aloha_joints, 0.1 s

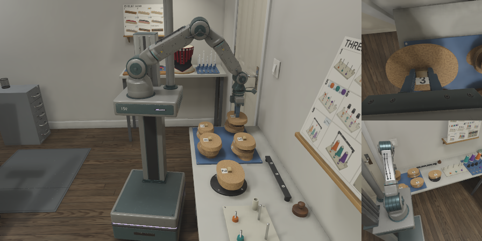R joints -90 54 10 92 -13 35 9, -10 551 108, 0 -1 -100, 99 13 0, 27. Torso joints 599. Base. Camera 1455 407 740, -90 -12 -42, -12 99 -2
[-1.577, 0.938, 0.169, 1.609, -0.228, 0.619, 0.161, 0.25, 0.599, 0.000, 0.000, 0.000]

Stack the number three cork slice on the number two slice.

[-1.576, 0.923, 0.171, 1.617, -0.226, 0.626, 0.161, 0.17, 0.599, 0.000, 0.000, 0.000]
